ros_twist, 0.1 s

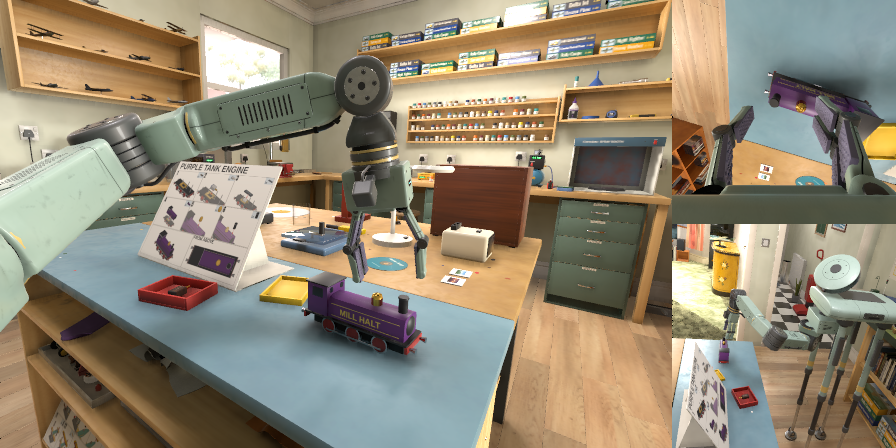R 684 -116 137, 16 -12 -98, -25 96 -15, 76. Base. Camera 258 -315 294, 80 56 -20, 57 -82 2

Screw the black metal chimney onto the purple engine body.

twist: {linear: {x: -0.036, y: 0.051, z: 0.038}, angular: {x: -0.61, y: -0.19, z: 1.20}}
gripper: {position: 0.090}
cmd_vel: {linear: {x: 0.000, y: 0.000}, angular: {z: 0.00}}
